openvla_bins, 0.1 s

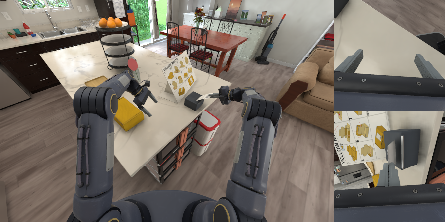R 303 -106 844, -66 -6 75, 38 83 40, 0. L -85 -21 737, 56 65 51, -24 72 -65, 110. Base. Head 0 46. Camera 682, 0 -70 -72

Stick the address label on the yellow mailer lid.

133 122 115 128 128 128 1 128 128 128 128 128 128 254 128 128 128 128 128
